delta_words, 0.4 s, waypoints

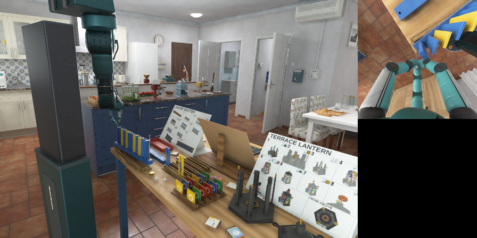R -416 401 1425, 0 100 -1, -41 -1 -91, 0, tips 0 -9 152, 6 4 152, -7 4 152. Base. Camera 589, 0 25 97, 100 -2 0

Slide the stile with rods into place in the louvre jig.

R right 0 open 17t500520487i477486481m524485480 B500500500
